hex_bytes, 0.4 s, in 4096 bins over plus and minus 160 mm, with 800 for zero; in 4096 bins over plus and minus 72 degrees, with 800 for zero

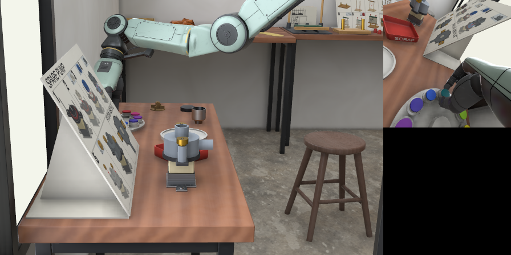R -217 426 1517, 0 100 0, -27 0 -96, 10, tips 20 35 148, 21 75 150, 9 54 76, -13 52 67. Base. Camera 466, 1 28 96, 100 -2 0

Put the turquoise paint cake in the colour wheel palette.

803800863800800800FFF800800800800800800800800800800800800800800800
